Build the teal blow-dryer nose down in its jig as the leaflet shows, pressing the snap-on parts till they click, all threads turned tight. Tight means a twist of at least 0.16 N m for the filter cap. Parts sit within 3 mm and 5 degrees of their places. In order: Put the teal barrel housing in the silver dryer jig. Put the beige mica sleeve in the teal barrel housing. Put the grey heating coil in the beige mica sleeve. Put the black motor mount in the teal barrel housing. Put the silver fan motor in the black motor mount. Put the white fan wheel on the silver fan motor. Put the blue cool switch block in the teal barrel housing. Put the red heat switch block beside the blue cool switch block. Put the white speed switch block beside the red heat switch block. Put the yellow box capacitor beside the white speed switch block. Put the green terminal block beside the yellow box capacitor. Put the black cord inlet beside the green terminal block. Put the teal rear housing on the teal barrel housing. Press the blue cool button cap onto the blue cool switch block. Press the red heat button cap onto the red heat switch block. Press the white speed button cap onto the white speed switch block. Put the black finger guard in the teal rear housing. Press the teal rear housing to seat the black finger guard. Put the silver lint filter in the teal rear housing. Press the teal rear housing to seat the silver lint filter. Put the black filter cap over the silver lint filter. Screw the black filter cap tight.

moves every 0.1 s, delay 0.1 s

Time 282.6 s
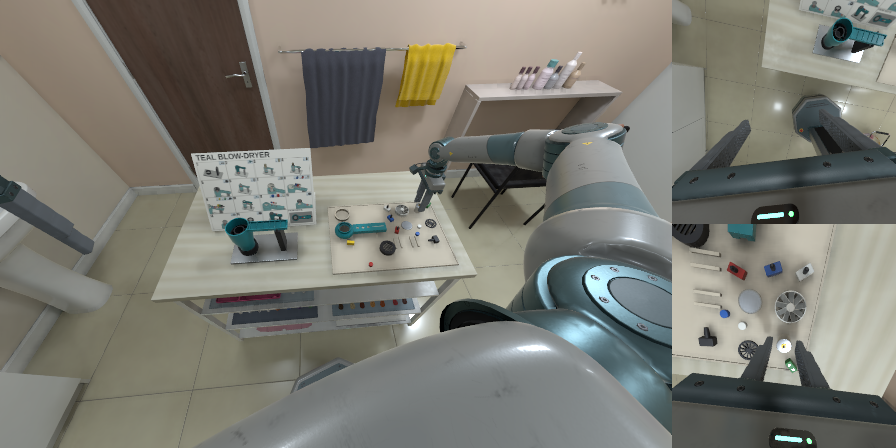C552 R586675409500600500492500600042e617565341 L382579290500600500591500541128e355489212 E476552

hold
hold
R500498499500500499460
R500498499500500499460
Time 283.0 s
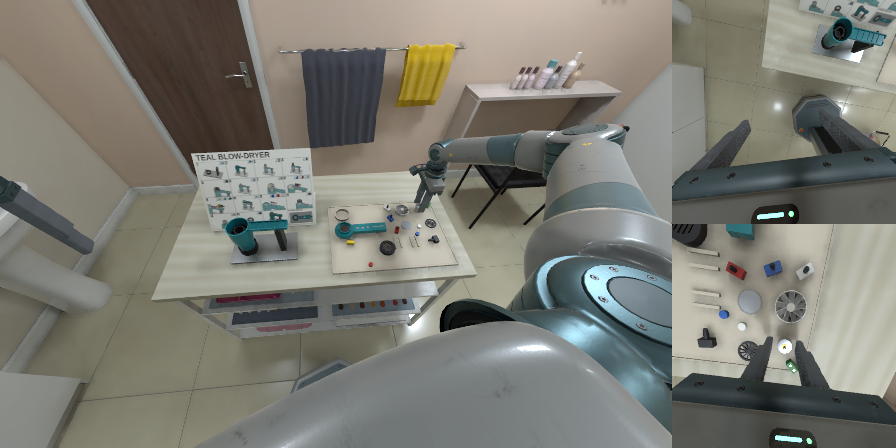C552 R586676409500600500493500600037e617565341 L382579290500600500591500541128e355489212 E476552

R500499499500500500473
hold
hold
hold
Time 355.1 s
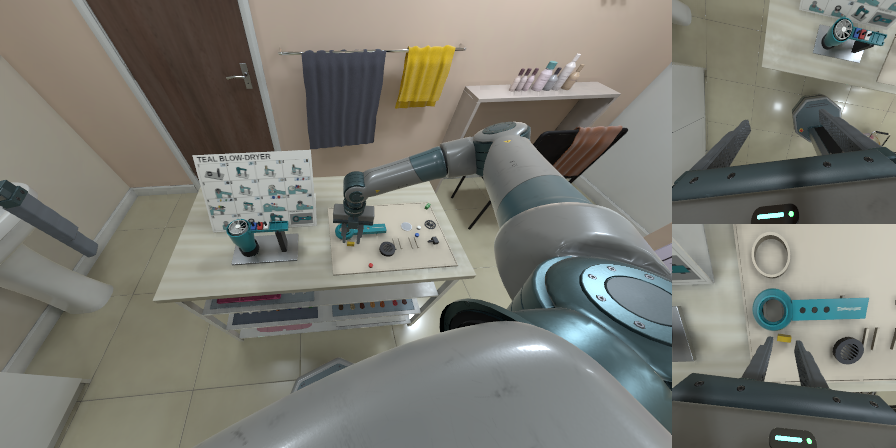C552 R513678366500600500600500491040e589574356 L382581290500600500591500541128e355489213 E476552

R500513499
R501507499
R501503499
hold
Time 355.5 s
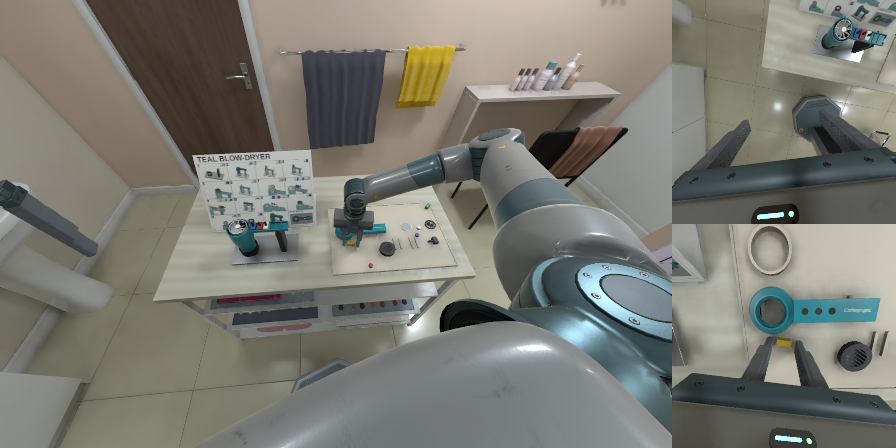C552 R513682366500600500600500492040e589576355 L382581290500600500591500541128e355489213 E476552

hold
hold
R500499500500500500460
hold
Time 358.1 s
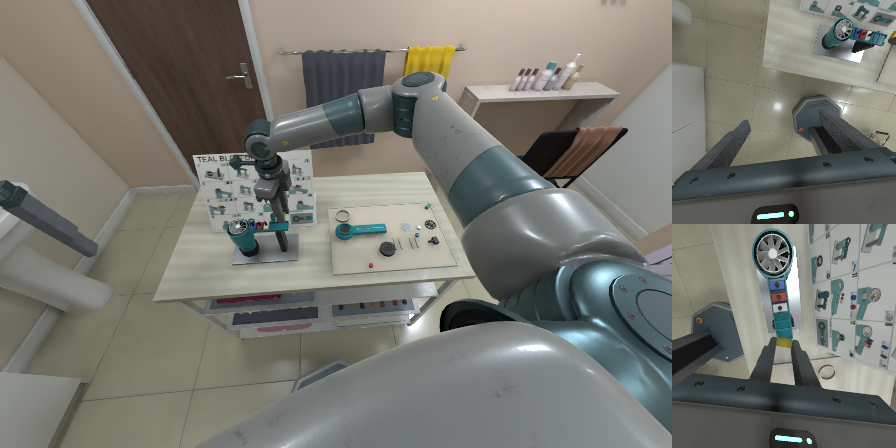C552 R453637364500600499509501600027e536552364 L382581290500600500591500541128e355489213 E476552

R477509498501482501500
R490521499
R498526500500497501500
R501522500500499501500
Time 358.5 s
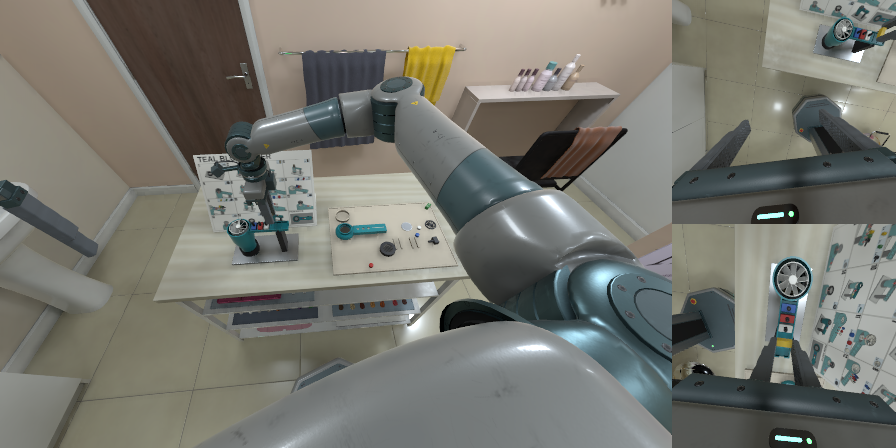C552 R446643363500600500493500600027e530555363 L382581290500600500591500541128e355489213 E476552

R501514500
hold
hold
R502499499
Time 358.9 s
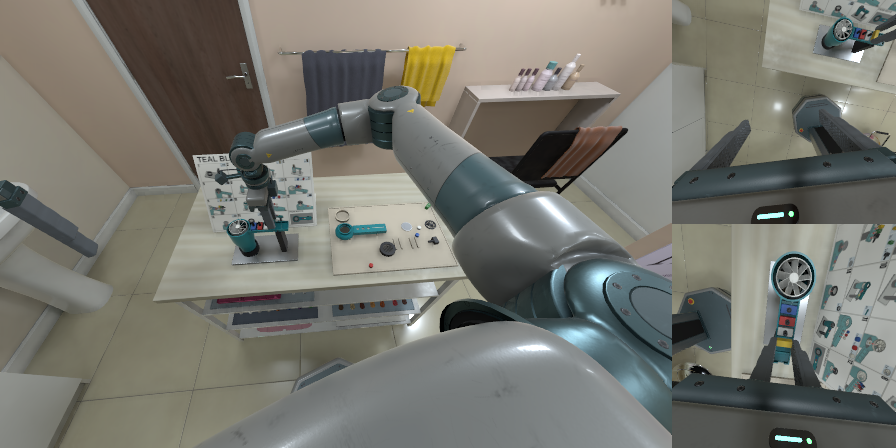C552 R446646364499600500493500600027e529558362 L382581290500600500591500541128e355489213 E476552

hold
hold
hold
hold
R502499500
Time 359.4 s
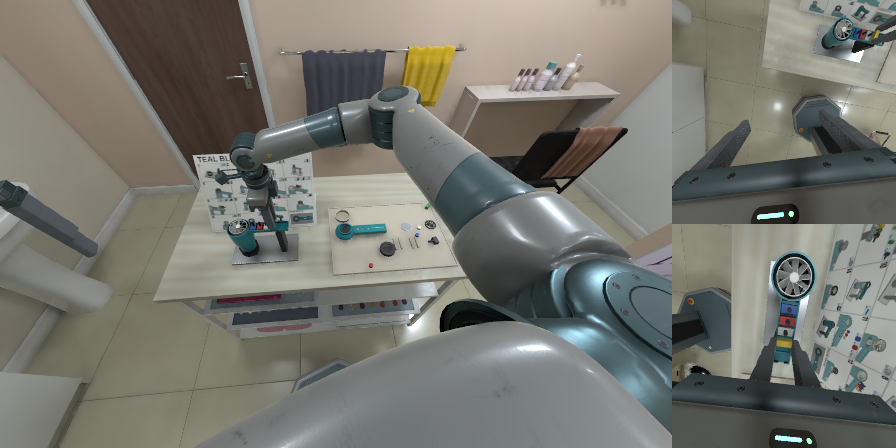C552 R446646364499600500493500600027e530558362 L382581290500600500591500541128e355489213 E476552

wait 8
R502500499500499499500
R502502499
R501505499
R501506499
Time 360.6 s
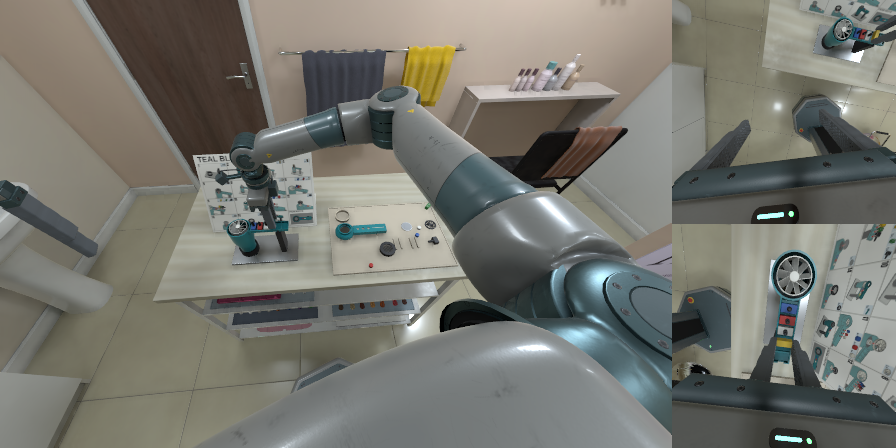C552 R447647364500600500492500600027e529558362 L382581290500600500591500541128e355489213 E476552

R501506499
R502506499
R502506499
hold
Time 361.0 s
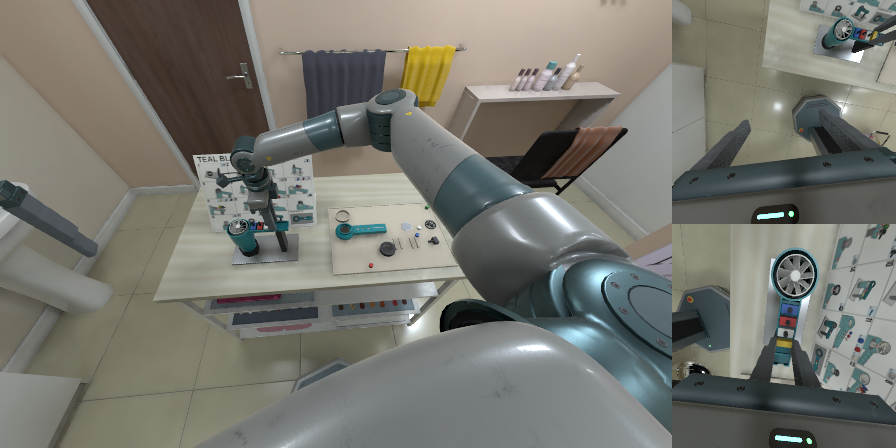C552 R447649363501600500492500600027e529560362 L382581290500600500591500541128e355489213 E476552

hold
R501499500
hold
hold
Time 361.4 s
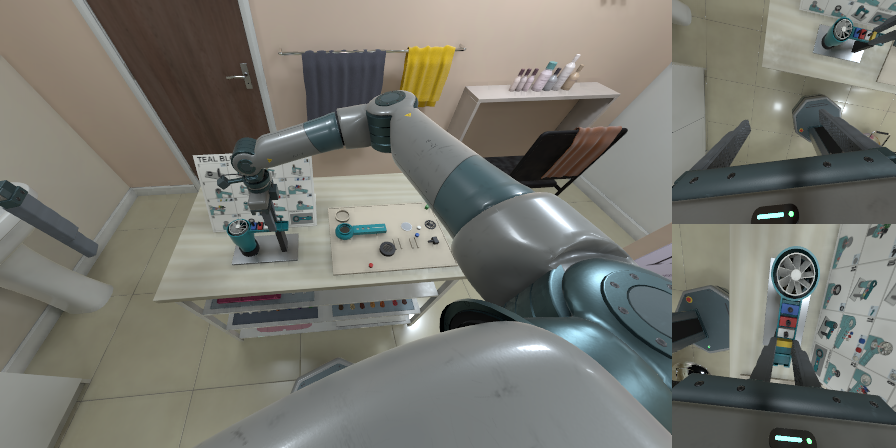C552 R446650364500600500492500600027e529560362 L382581290500600500591500541128e355489213 E476552

hold
R502499499
hold
R502499499500500500510
R501499500500500500507
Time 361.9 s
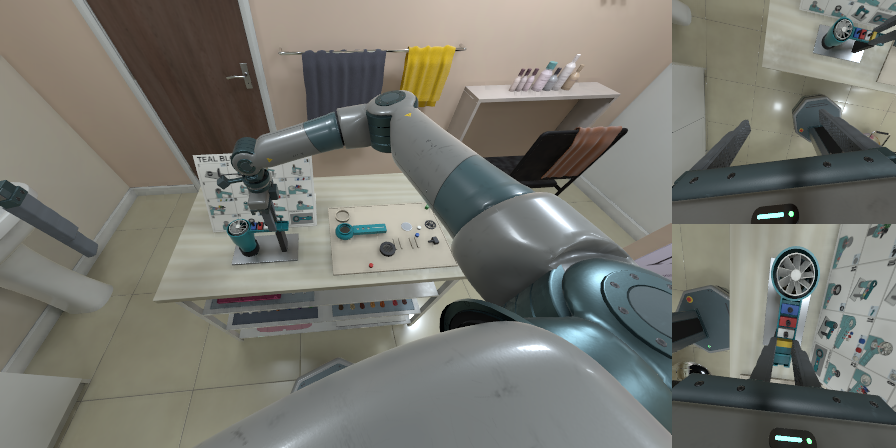C552 R447650363500600500492500600037e529560362 L382581290500600500591500541128e355489213 E476552

hold
R501499499
hold
hold
hold
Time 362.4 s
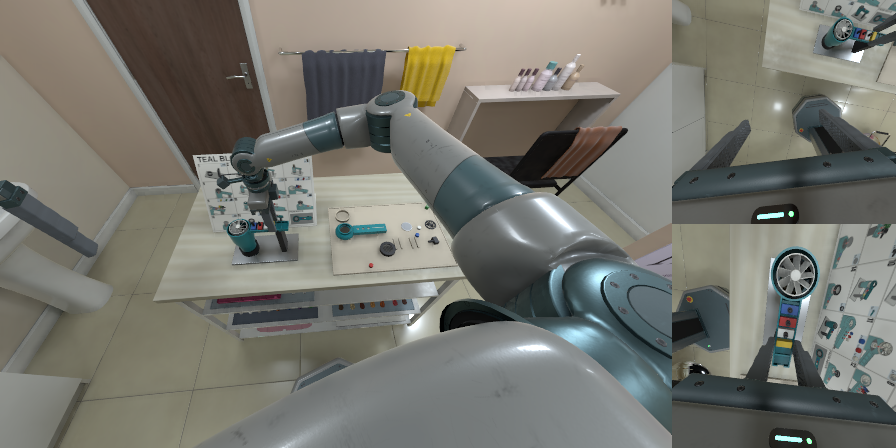C552 R446650363501600500492500600034e529560362 L382581290500600500591500541128e355489213 E476552

R502493500
R502485500
R503475500
R506471500500500500506
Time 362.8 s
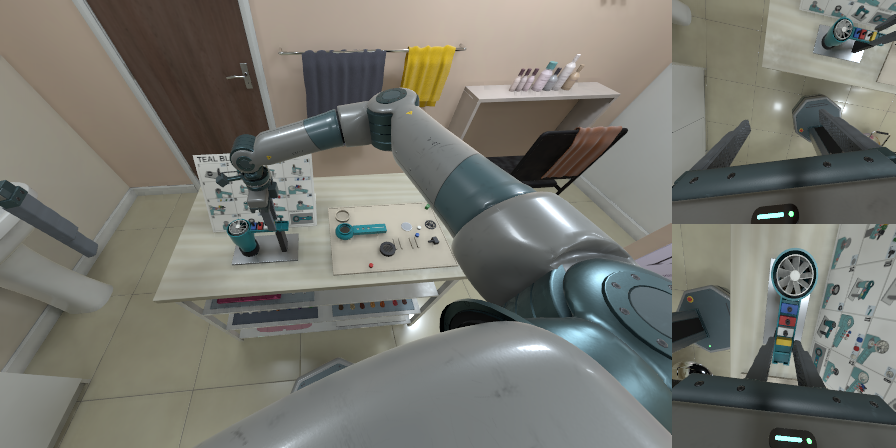C552 R447646364501600500492500600034e529558362 L382581290500600500591500541128e355489213 E476552

R519476505500502500500
R533485510500505500500
R549498516500507500500
R559506519500509500500
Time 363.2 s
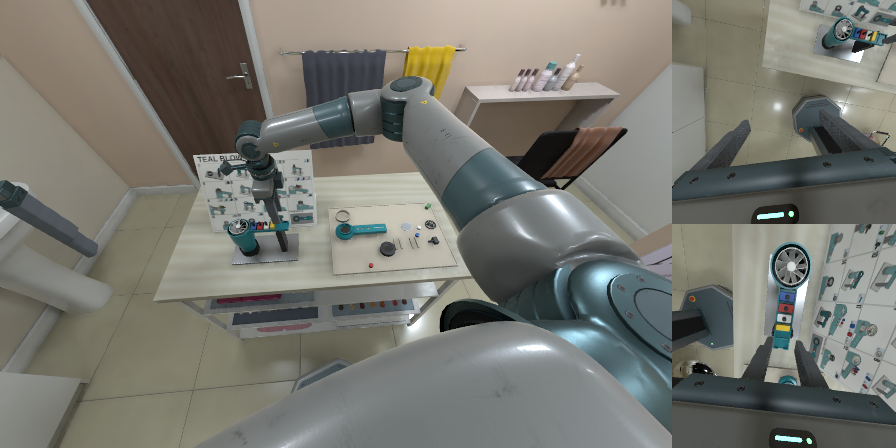C552 R456640367500600500496500600040e539554364 L382581290500600500591500541128e355489213 E476552

R565512521500510500500
R567514521500510500500
R566515520500510500500e556504498
R566516520500510500500
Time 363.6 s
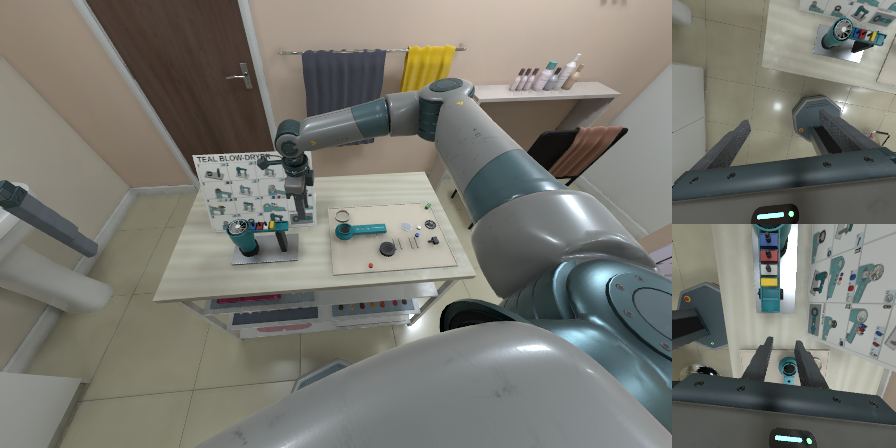C552 R477644374500600500508500600040e559555365 L382580290500600500591500541128e355489212 E476552

R565515520499510500500
R566515521499510500500
R566515521500509500500
R566516521500509500500
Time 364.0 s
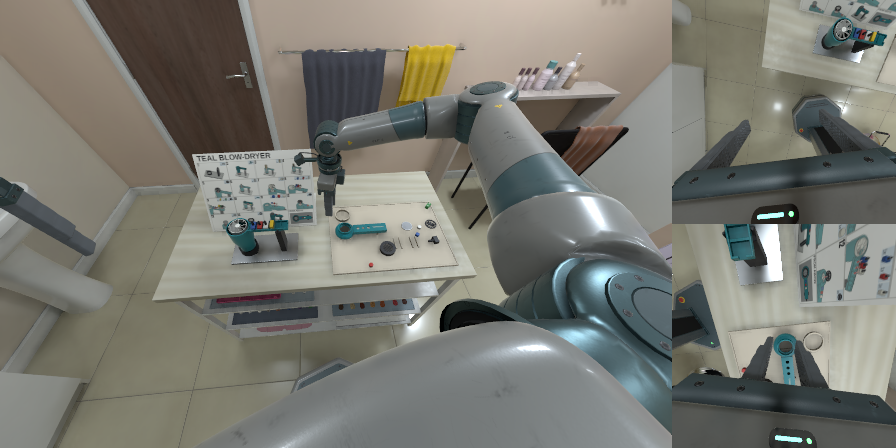C552 R500649381500600499520501598040e579557361 L382580290500600500591500541128e355489212 E476552

R566515521500510499500e545505485
R565515521500510499500e542504484
R565515520500510499500e540503483
R565516520501510500500e537505483
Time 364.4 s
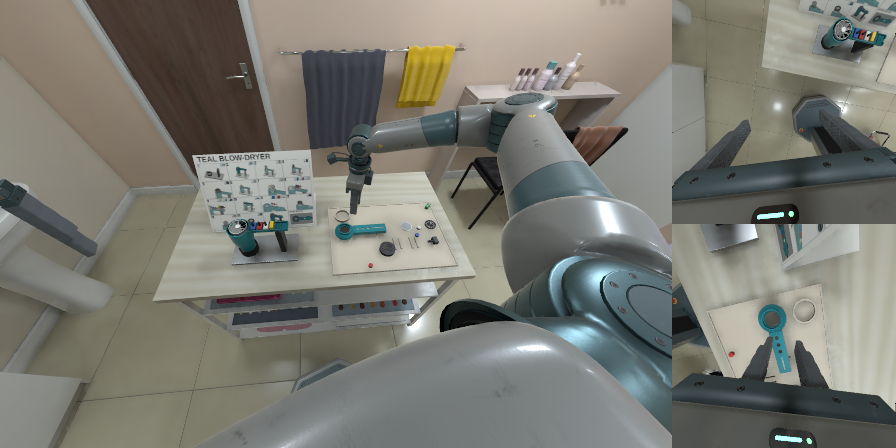C552 R522656389500600499531501595040e595559356 L382581290500600500591500541128e354489213 E476552

R565515521501510500500e536503482
R565515520500510500500
R565515521500510500500
R565514521500510500500
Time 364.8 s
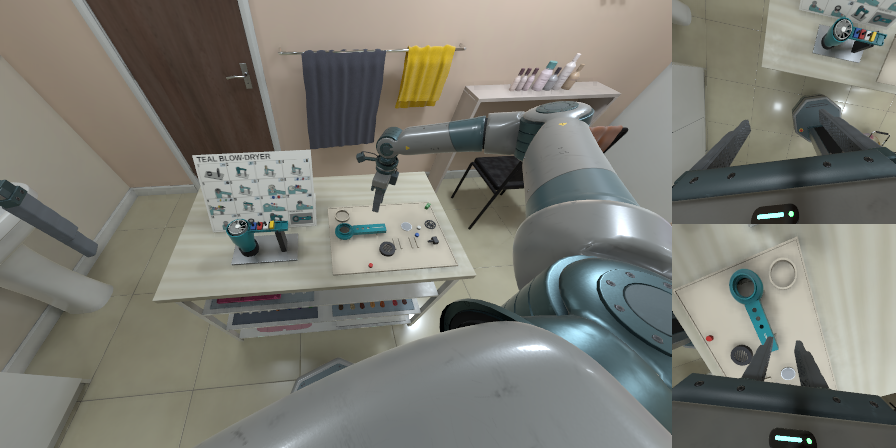C552 R544661396500600499542501591040e607560349 L382580290500600500591500541128e354489213 E476552

R565514521501510500500
R565515520501510499500
R565515520501509499500
R565515521500509499500e510505491
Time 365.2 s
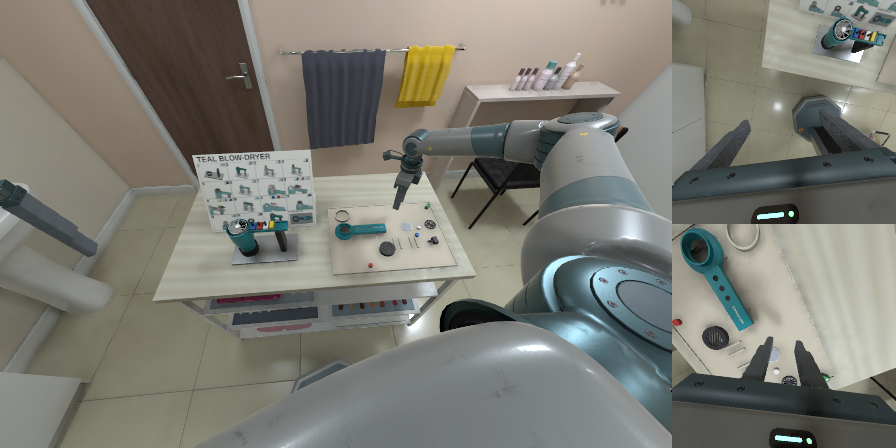C552 R566667404500600499553501585040e615563344 L382580290500600500591500541128e354489213 E476552

R565514521500510500500e506505495
R564514521501510500500
R560514519501509500500
R555512517501508499500
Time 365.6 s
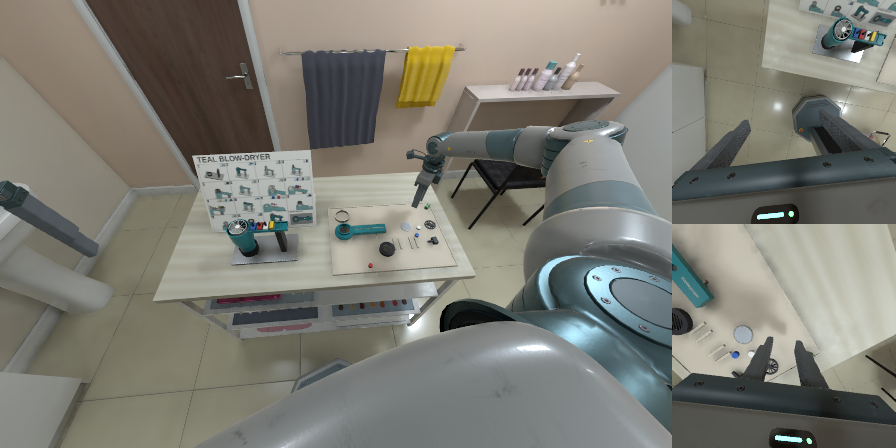C552 R588672411499600499562501579040e617565341 L382581290500600500591500541128e354489213 E476552

R543509513501506499500
R529505509501505499500
R515502504
R506500501
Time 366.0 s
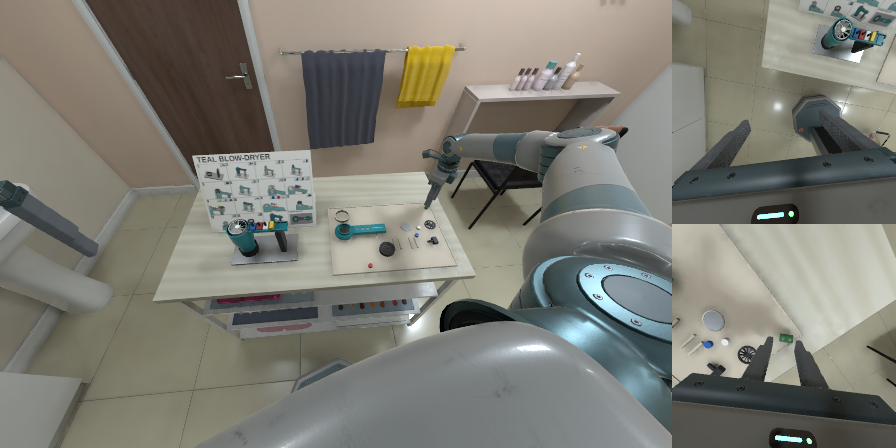C552 R600675415500600499567501574040e616568341 L382581290500600500591500541128e354489213 E476552

hold
hold
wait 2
R499498498
R498498498
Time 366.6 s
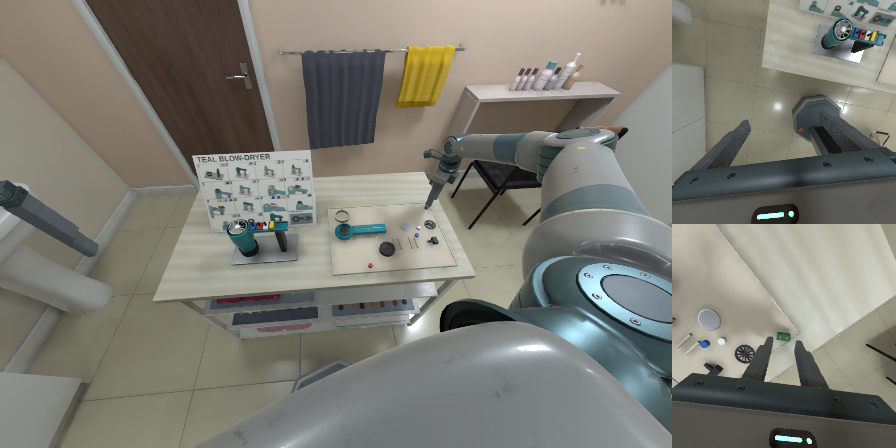C552 R600675415500600500567500574040e616568341 L382581290500600500591500541128e354489213 E476552

hold
hold
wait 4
R499502498
R499506498
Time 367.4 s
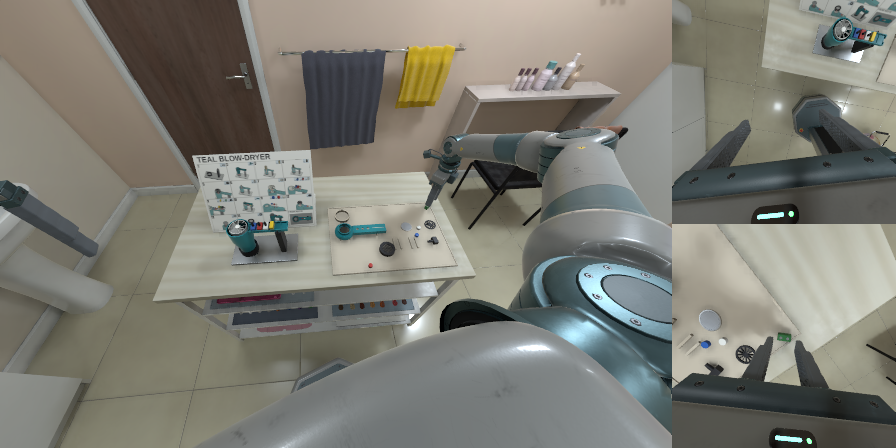C552 R600675415500600500567500574040e616568341 L382581290500600500591500541128e354489213 E476552

R499512499
R499516499
R499516499
R499513499
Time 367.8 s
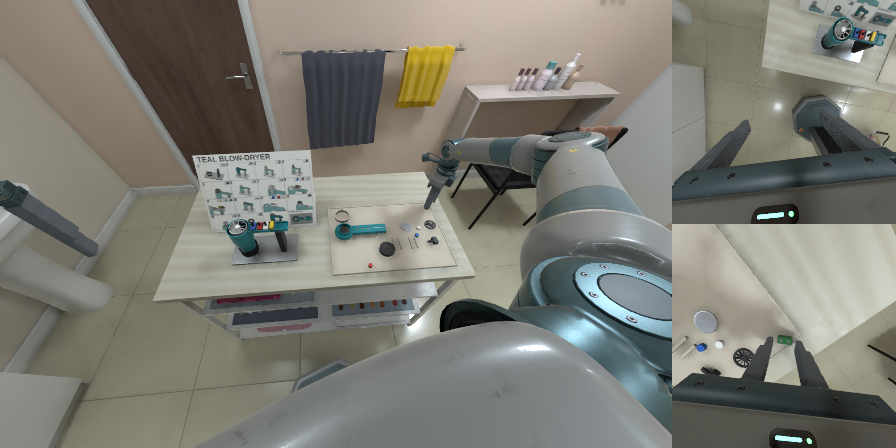C552 R600681415500600499567500574040e614571342 L382581290500600500591500541128e354489213 E476552

hold
hold
R500499498501501500500
hold
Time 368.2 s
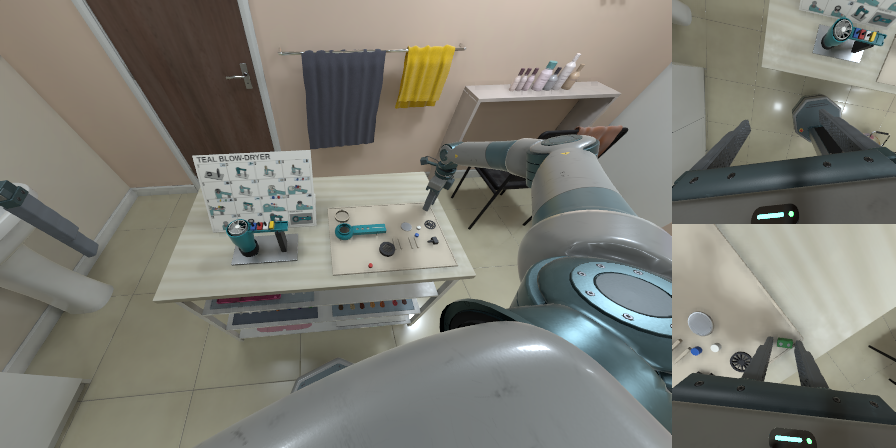C552 R600683415500600500567500574040e613572343 L382581290500600500591500541128e354489213 E476552

hold
R500499499
R500499499500500500460
hold
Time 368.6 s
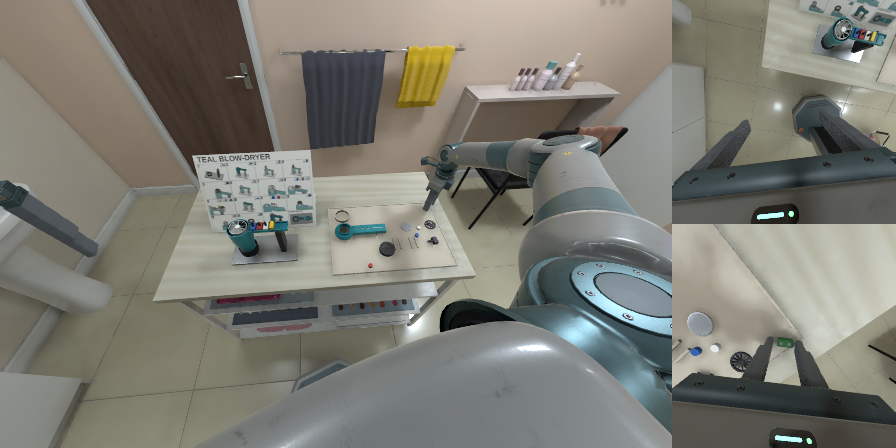C552 R600683415500600500568500574035e614572343 L382581290500600500591500541128e354489213 E476552

hold
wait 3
R500492499
R499485499
R497475498500499500500
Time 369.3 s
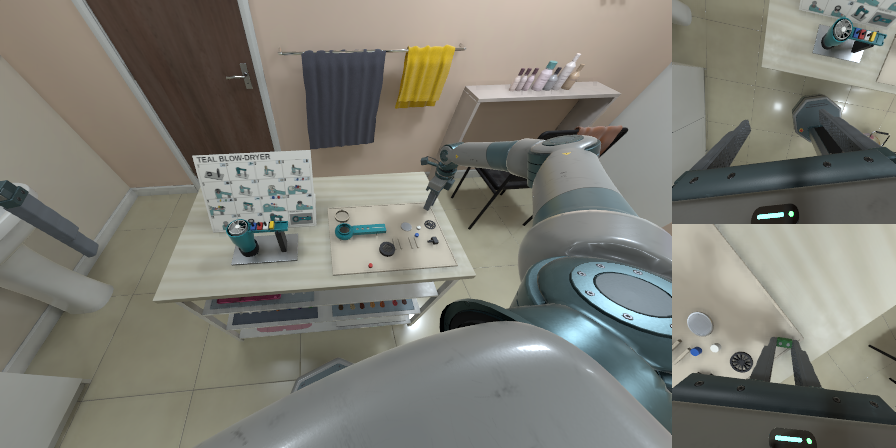C552 R600682415500600500568500574027e615571342 L382581290500600500591500541128e354489213 E476552

R492469496
R478468491500497500500
R463471486500494500500
R448476481499492500500e500486502
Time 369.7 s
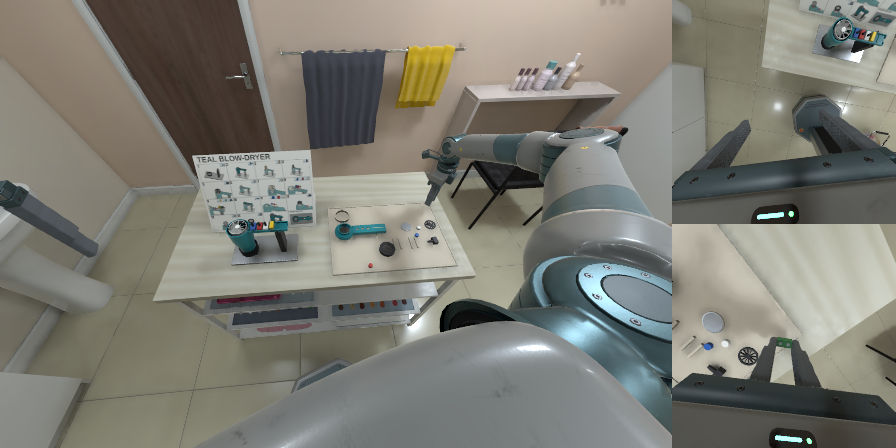C552 R596673414500600500566500575027e618565340 L382581290500600500591500541128e354489213 E476552

R442480479499491500500e494487507
R438482478499490501500
R437483477499490501500
R437484477500490501500
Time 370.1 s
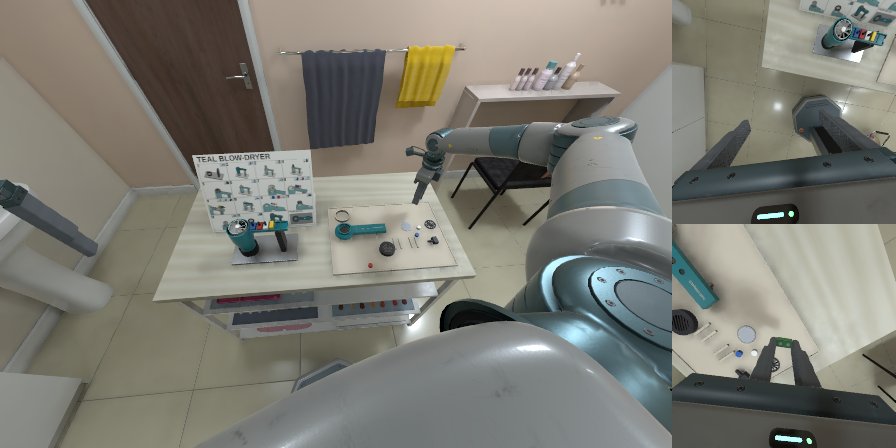C552 R576666407500600500557500582027e617561342 L382580290500600500591500541128e354489213 E476552

R437484476500490500500
R437484477500490500500
R437484477499490500500
R437485477499491500500e471495519
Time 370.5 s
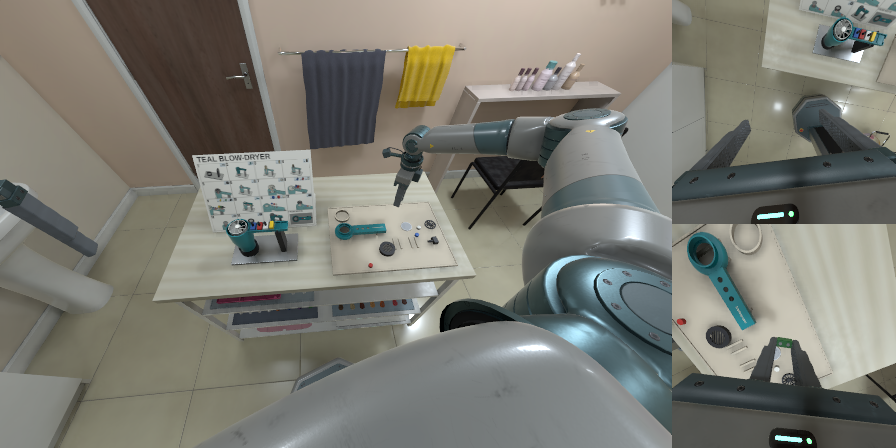C552 R555660400500600500547499588027e611560347 L382580290500600500591500541128e354489213 E476552

R437485477500491500500e468493520
R437485478500490501500
R438485477500490501500
R438484477499490501500
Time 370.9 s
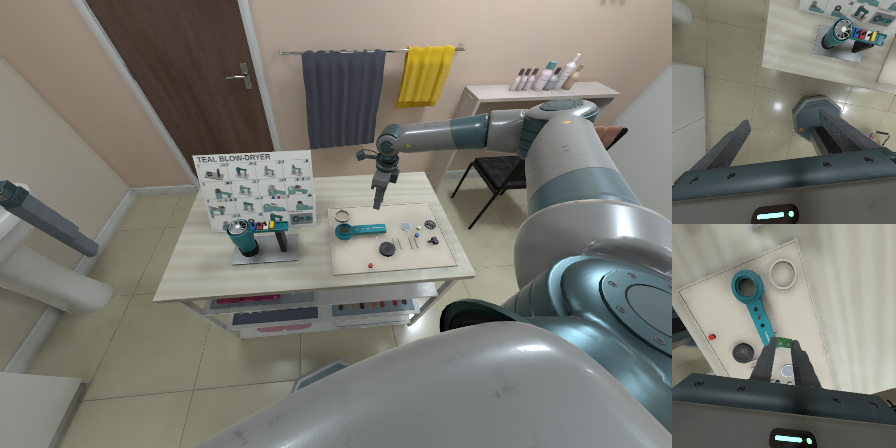C552 R533656392500600500537500593027e601558353 L382581290500600500591500541128e354489213 E476552

R438484477500490500500
R437485477500490500500
R437485477500490500500e451495518
R437485477500490500500
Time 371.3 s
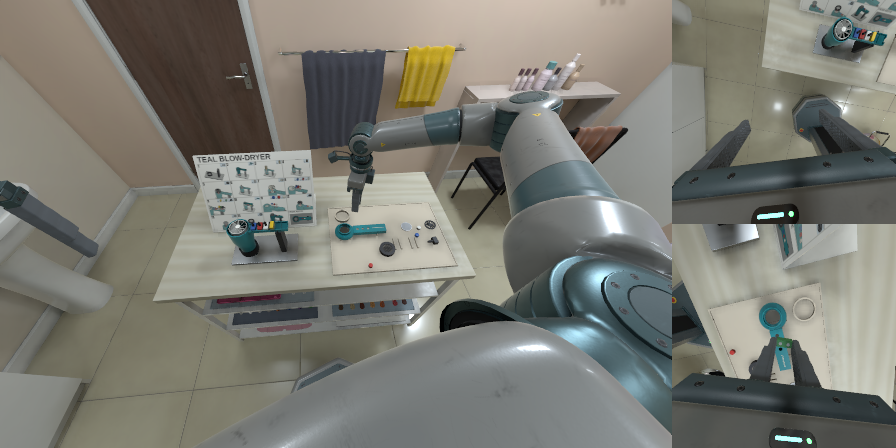C552 R512651385500600500525500597027e586557359 L382581290500600500591500541128e354489213 E476552

R438484477500490500500
R438484477500490501500
R438484478500491501500
R439485478500491501500
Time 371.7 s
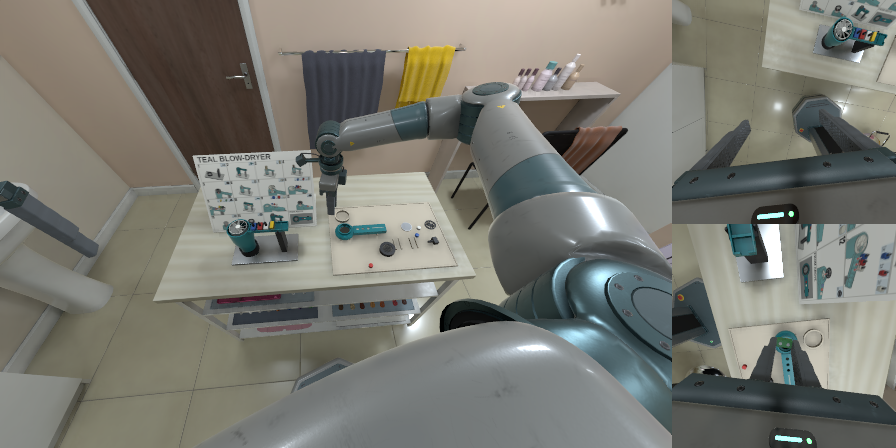C552 R490646377500600500514500599027e569556364 L382581290500600500591500541128e355489213 E476552

R438485478500490500500e439493506
R438485477500490500500 Le500501503
R439486478500490500500
R444488479500491501500
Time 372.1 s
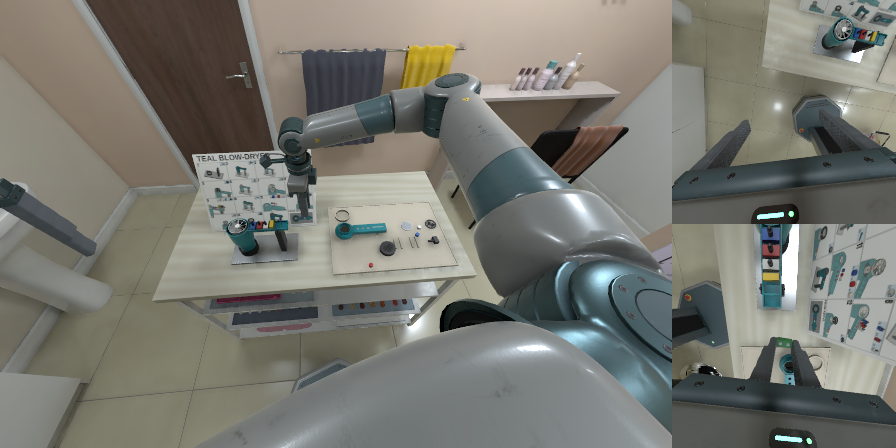C552 R469640370501600500502500600027e548551365 L382580290500600500591500541128e355488212 E476552

R452496482500492501500
R466506487500495501500
R478514491500497501500
R490519495500498501500
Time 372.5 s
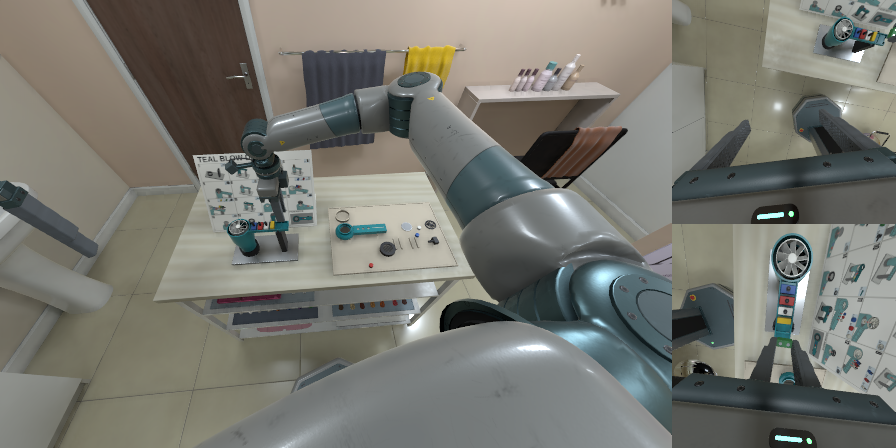C552 R453640365500600500494500600027e535554364 L382581290500600500591500541128e355489213 E476552

R497518498
R500511499
R501505499
hold
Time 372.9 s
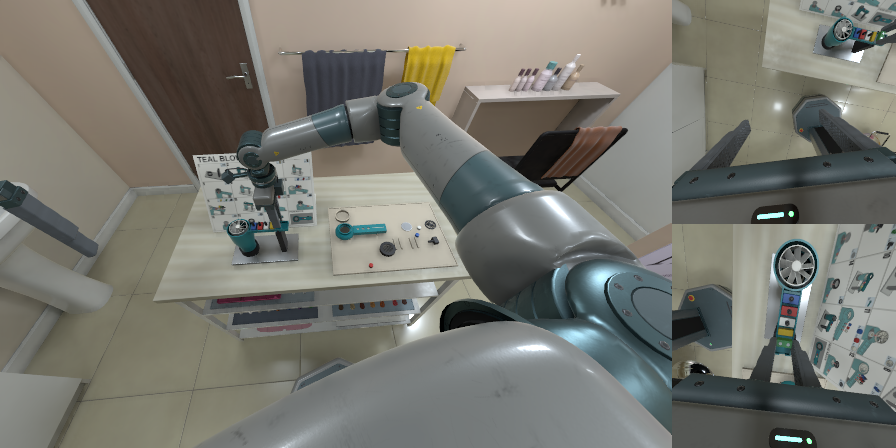C552 R451646364500600500492500600027e533557363 L382581290500600500591500541128e355489213 E476552

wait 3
R502499500
R503499500
hold
hold
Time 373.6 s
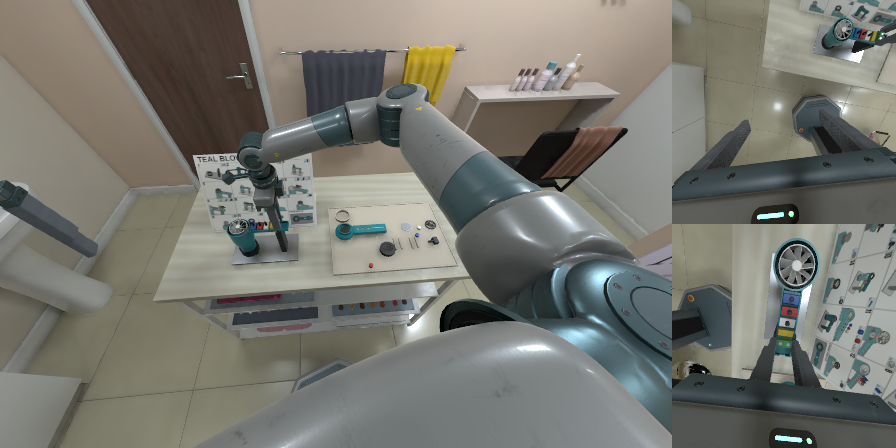C552 R451646364500600500492500600027e534557363 L382581290500600500591500541128e355489213 E476552

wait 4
R502501500
R502503500
R502505500
R501506499
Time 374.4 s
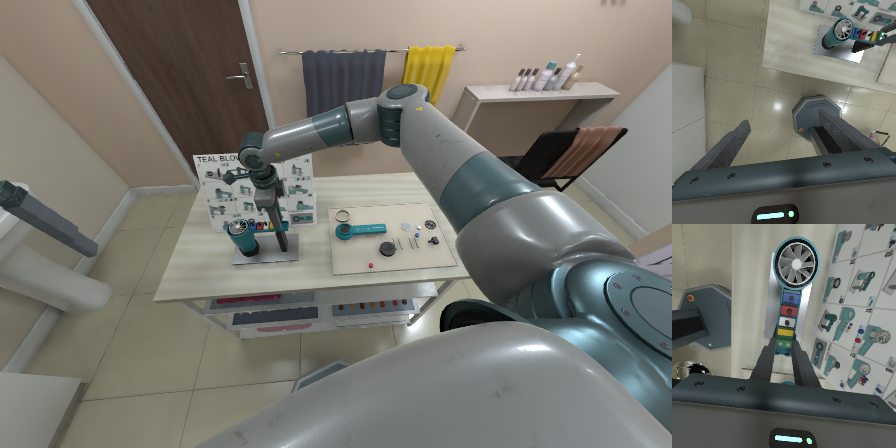C552 R451647364500600500492500600027e534558363 L382581290500600500591500541128e355489213 E476552

R501506499501499499500
R501507499
R501506499
R501504499500500500500
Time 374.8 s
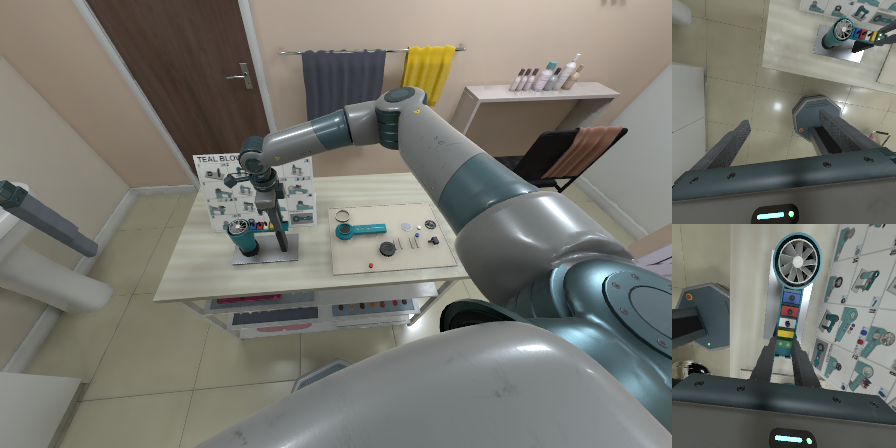C552 R451649364501600500491500600027e533559363 L382581290500600500591500541128e355489213 E476552

R502499499
hold
hold
R501499500
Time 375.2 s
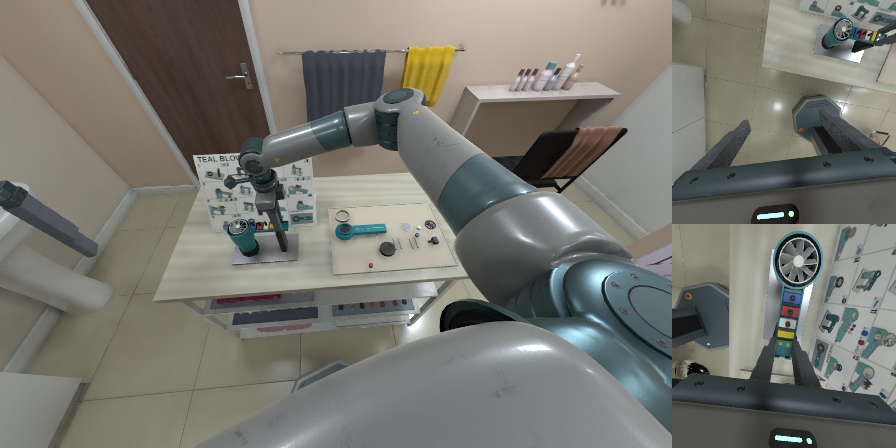C552 R451650364501600500492500600027e533559363 L382581290500600500591500541128e355489213 E476552

hold
hold
R501499499500500500510
R502499499500500500507
hold
